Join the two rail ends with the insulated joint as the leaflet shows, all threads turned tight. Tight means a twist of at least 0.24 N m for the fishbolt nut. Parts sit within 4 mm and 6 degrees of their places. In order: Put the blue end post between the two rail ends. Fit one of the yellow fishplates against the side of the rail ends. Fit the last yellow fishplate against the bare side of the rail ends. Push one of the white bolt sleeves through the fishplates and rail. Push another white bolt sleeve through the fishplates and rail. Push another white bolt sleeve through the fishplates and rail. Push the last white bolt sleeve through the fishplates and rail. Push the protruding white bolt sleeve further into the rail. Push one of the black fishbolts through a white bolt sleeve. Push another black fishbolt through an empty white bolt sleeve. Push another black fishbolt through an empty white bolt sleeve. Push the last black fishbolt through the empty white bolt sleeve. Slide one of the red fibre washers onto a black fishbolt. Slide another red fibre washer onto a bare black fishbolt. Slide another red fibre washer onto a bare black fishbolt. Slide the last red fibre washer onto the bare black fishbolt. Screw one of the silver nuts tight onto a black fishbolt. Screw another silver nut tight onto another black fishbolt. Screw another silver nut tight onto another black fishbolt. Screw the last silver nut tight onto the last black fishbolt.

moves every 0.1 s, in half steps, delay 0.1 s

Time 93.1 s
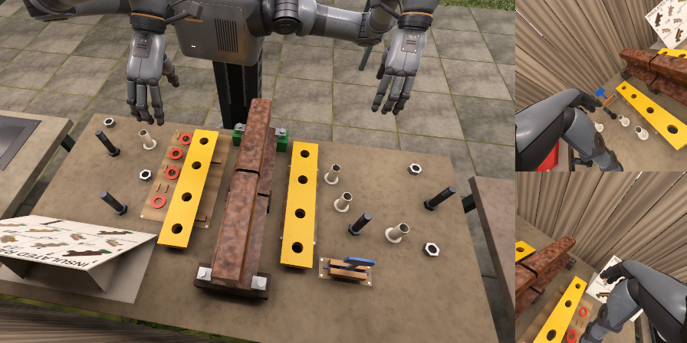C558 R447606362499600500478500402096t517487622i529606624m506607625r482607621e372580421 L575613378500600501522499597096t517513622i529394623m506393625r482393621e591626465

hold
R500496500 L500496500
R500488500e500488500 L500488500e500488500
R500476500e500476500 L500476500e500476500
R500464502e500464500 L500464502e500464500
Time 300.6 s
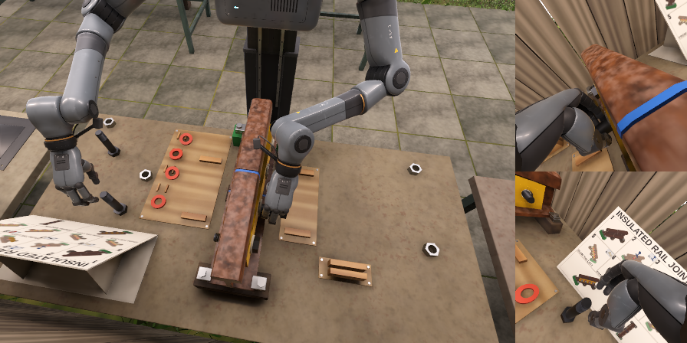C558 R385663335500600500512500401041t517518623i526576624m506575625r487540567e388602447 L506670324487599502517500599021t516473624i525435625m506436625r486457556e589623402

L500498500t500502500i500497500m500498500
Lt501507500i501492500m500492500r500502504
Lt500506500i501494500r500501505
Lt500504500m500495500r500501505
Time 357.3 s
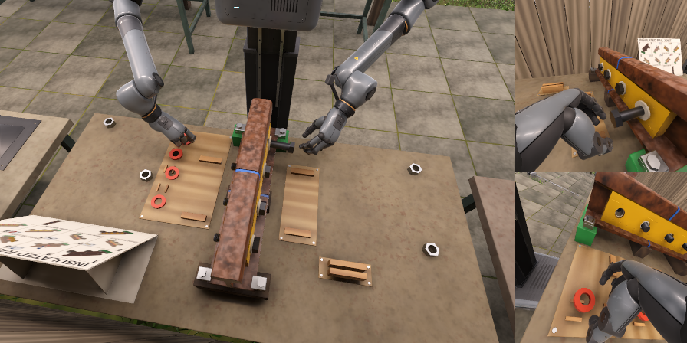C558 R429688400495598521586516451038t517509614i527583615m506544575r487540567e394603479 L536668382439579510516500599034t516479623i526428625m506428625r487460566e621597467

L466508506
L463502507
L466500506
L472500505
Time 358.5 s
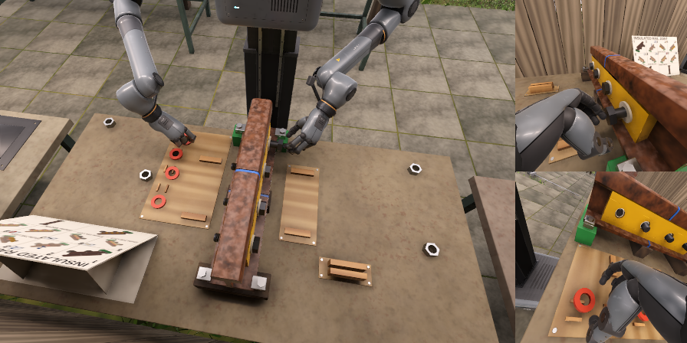C558 R429688401494598521586516451038t517509614i527583615m506544575r487540567e394603479 L522670384439579509515500599034t516479623i526428624m506428625r487460566e609610471

L472500505
L481500503i500499501
L487500503
L491500502
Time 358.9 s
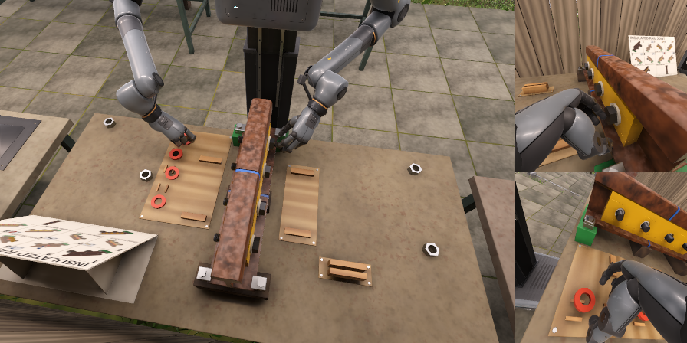C558 R429688401494598521586516451038t517509614i527583615m506544575r487540567e394603479 L517669385439579509515500599034t516479623i526429625m506428625r487460566e605613472

hold
L494502500
Li500498500
R500502502
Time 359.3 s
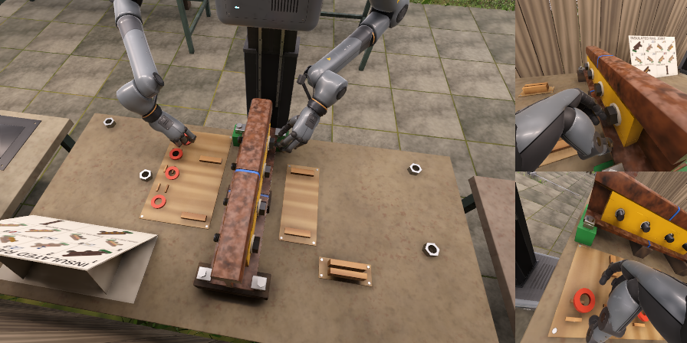C558 R429688401494598521586516452038t517509614i527583615m506544575r487540567e394603479 L517669385439579509515500599034t516479623i526429625m506428625r487460566e605613473

R503510511 Li500497500
R505518520
R507528522 Li500496500
R506534518502500499500
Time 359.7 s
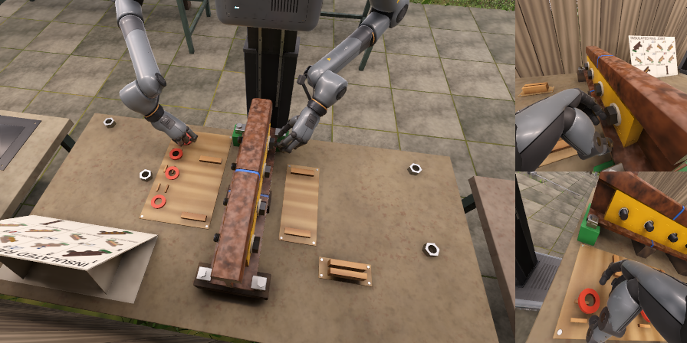C558 R430690403494598521586516452038t517509614i527583615m506544575r487540567e395603481 L517670385439579509515500599034t516479623i526429624m506428625r487460566e605613473

R502532509
R500524502 Li500497501
R498514500
hold
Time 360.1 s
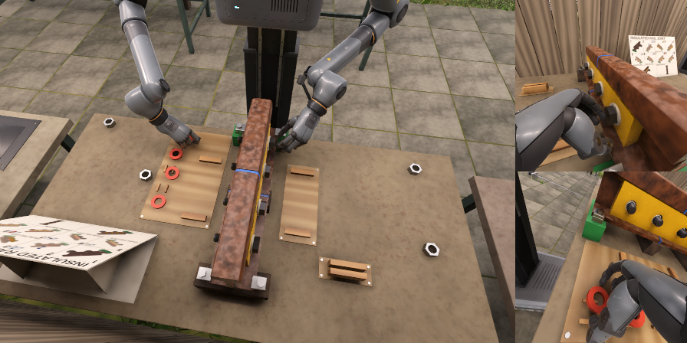C558 R431696405495597522586516452038t517509614i527583615m506544575r487540567e396606481 L517670385439579509515500599034t516479623i526429624m506428625r487460566e605613473

Ri500500501
hold
Rt500503496i500497496 Li500496501
R498504501t501505494i500495494
R498508501t500505494
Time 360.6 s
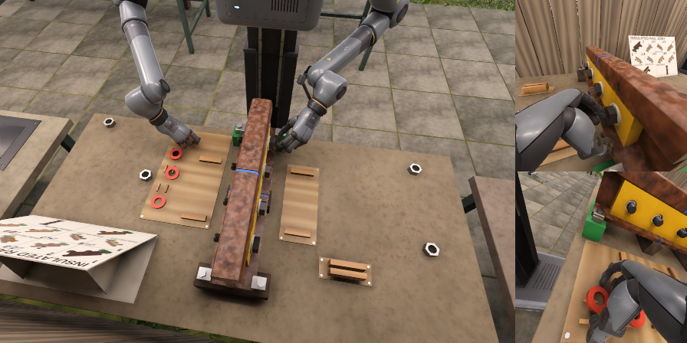C558 R431697405495597522586516452033t517512611i527579612m506544575r487540567e396606481 L517670385439579509515500599034t516479623i526429625m506428625r487460566e605613473

R498508501t500505496i500496497
R498508501t500505498i500496499
R498506501t500505500i500496500
R498506500t500501500i500499500
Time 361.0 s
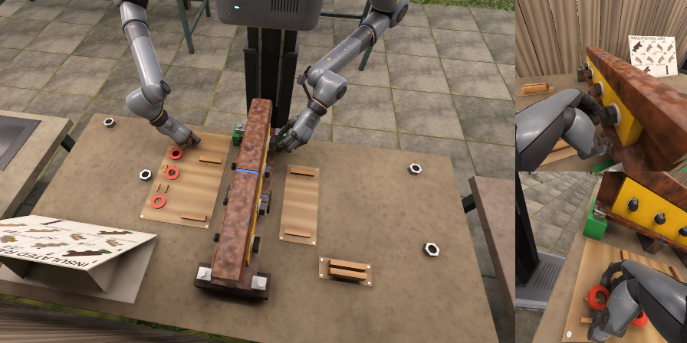C558 R431698405495597522586516452027t517517607i527576609m506544575r487540567e397606481 L517670385439579509515500599034t516479623i526428625m506428625r487460566e605613473

Rt500502500i500498499m500500499r500500499
Rt501504499i500496498m500500497r500500497
hold
Rt500505499i499495499m500500497r500500497
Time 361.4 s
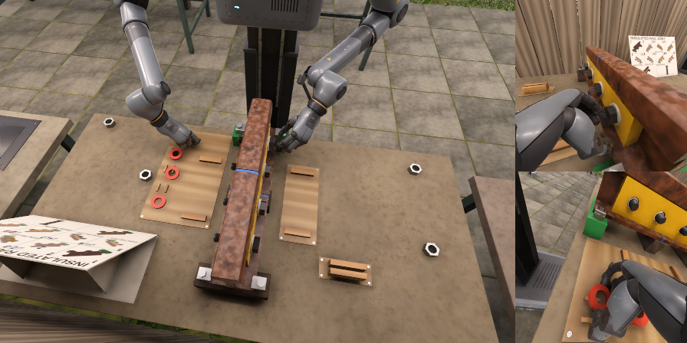C558 R431698405495597522586516452026t517517607i527575608m506544573r487540564e397606480 L517670385439579509515500599034t516479623i526428625m506428625r487460566e605613473

Rm500500497r500500497 Li500495501
Rm500500497r500500497
R500498500m500500497r500500497
R500492500
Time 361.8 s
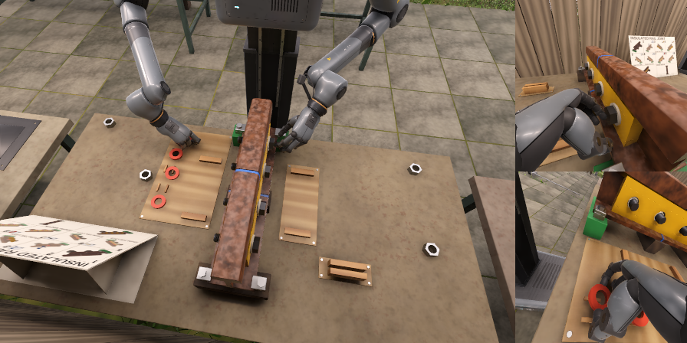C558 R431698405495597522586516452025t517518607i527575608m506544570r487540561e397606480 L517669385439579509515500599034t516479623i526428625m506428625r487460566e605613473

R499486498m500500497r500501497
R499482498 Li500495500
R499476498
R498470500m500500497r500501498
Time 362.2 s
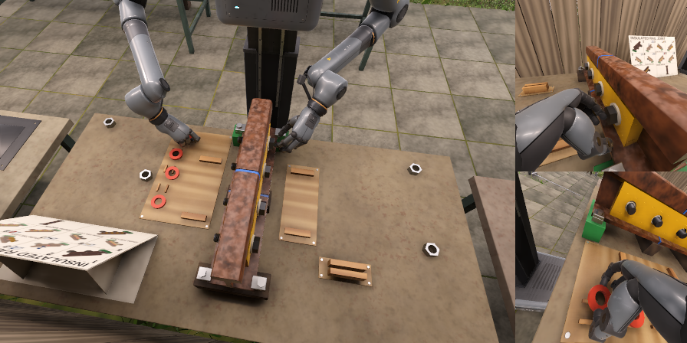C558 R431694405495597522586516452025t516518608i526574608m506544567r487541558e396604481 L517670385439579509515500599034t516479623i526428625m506428625r487460566e605613473

R498470500e498490510
R500474500
R500486500m500501498r500501499
R498496500
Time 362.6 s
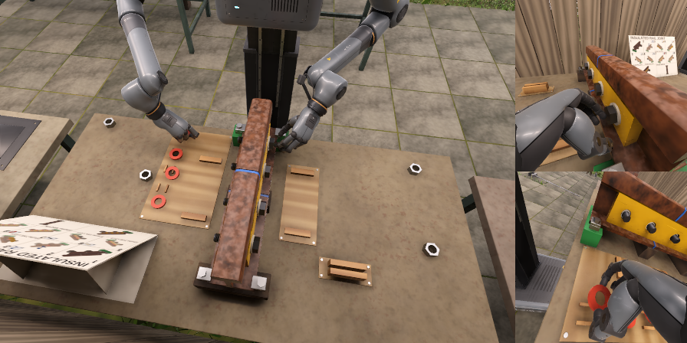C558 R431689405495597522586516452025t516518608i526574608m506544564r486542556e395603483 L517670385439579509515500599035t516479623i526427624m506428625r487460566e605613473

Li500496501
hold
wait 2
R496502499 Li500496501
hold
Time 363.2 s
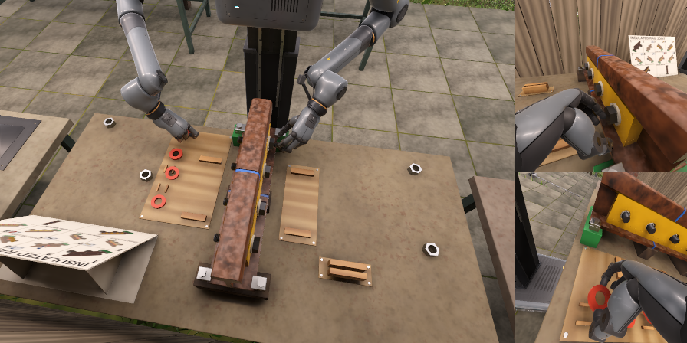C558 R431689405495597522586516452025t516518608i526574608m506545563r486543556e395603483 L517670385439579509515500599035t516479623i526428625m506428625r487460566e605613473

R496500499
hold
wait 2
R501498494501504494500
R506492483505510489500
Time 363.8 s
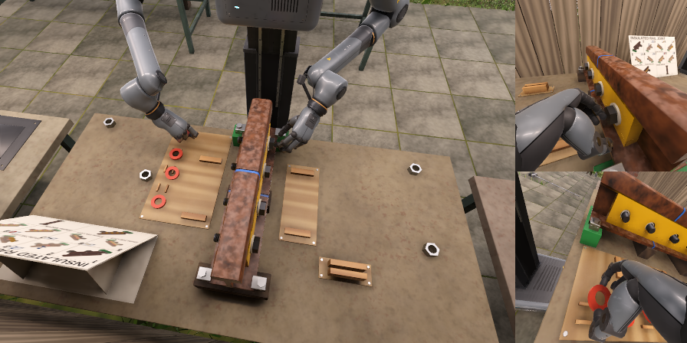C558 R431689405495597522586516452025t516518608i526574608m506545563r486543556e395602482 L517670385439579509515500599034t516479623i526428625m506428625r487460566e605613473

R512482468511518480500
R518474453518526470500 Li500496500
R525466442522532460500
R528462437525536457500
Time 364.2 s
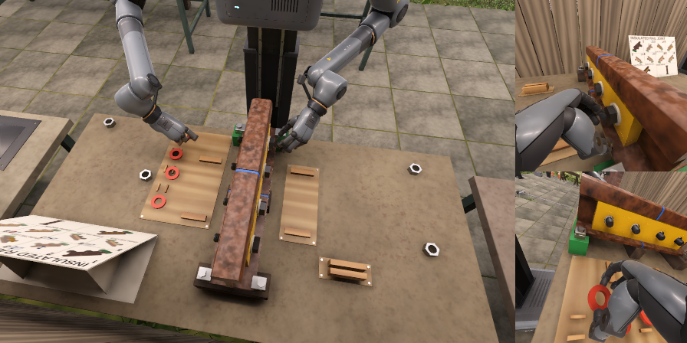C558 R435684397516594531579506440025t516518608i526574608m506545563r486543556e396608476 L517670385439579509515500599034t516479623i526428625m506428625r487460566e605613473

R530464440526538455500
R532466446526540453500t502504499
R536472457526542453500
R537478470526542453500
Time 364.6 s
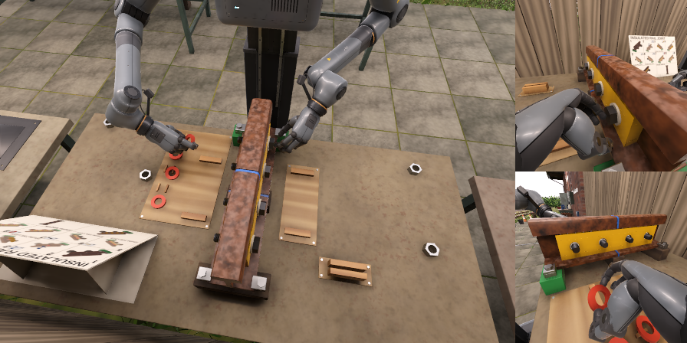C558 R443677386550578538562497422025t517518608i526574608m506545563r486543556e399614470 L517670385439579509515500599034t516479623i526428624m506428625r487460566e605613473

R541486486527542451500
R544492497529542452500
R545496509526540453500
R545500518526540455500
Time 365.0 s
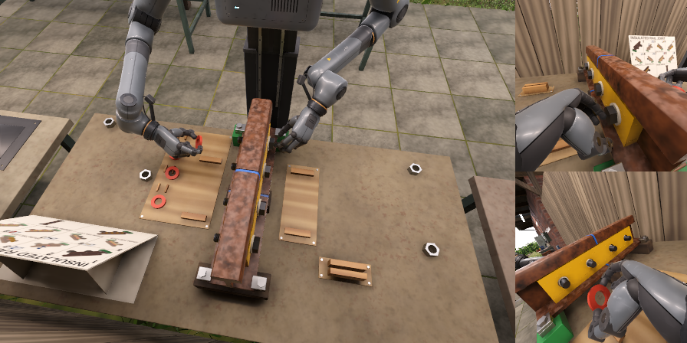C558 R453672382584546530534499406025t517518608i526574608m506545563r486543556e407620473 L517670385439579509515500599034t516479623i526428624m506428625r487460566e605613473

R545502524526538455500
R545504524523536458500
R543504519519530466500 Li500497501
R540506512515522475500
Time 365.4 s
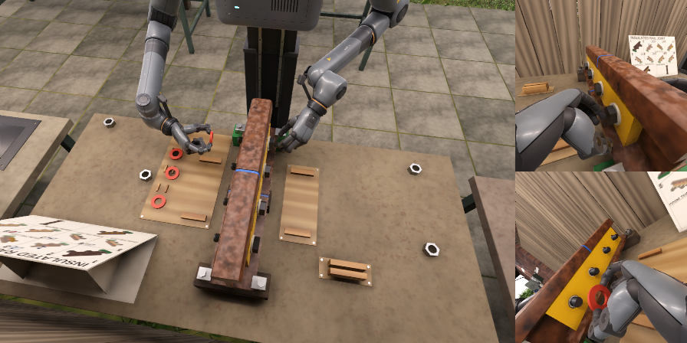C558 R464671386599512509508510401025t517518608i526574608m506545563r486543556e418623484 L517670385439579509515500599035t516479623i526428624m506428625r487460566e605613473

R534506505508512485500
R529506501503506495500
R515504500
R504502499
